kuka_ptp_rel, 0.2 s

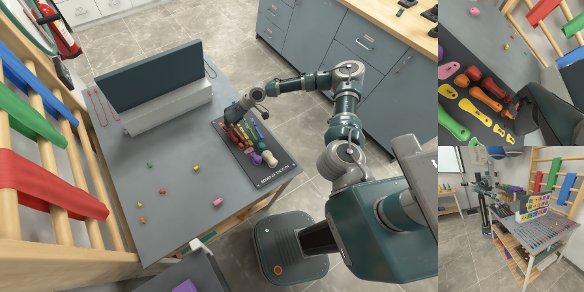R joints 88 123 -109 106 110 -34 -55, 277 -557 830, 8 -17 -98, 95 31 2, 8, tips 15 30 124, 16 63 125, 6 43 73, -10 41 64, -22 39 58. Torso joints 639. Base. Camera 427 19 1692, -7 -48 -88, -98 18 -2

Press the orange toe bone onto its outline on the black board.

PTP_REL {A1 -0.50, A2 0.38, A3 1.45, A4 0.49, A5 -0.10, A6 -0.89, A7 0.63}
GRIP(7.9)
SET_little({little_x 0.9, little_y -0.7, little_z 1.3})
